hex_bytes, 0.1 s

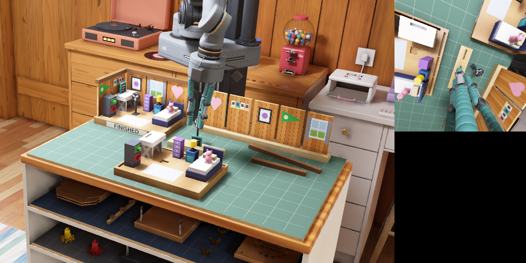R 41 576 1461, -9 99 4, -58 -9 81, 25. Base. Camera 681, 3 38 92, 100 -7 0

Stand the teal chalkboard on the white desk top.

7F77F6859800800800CD2800800800
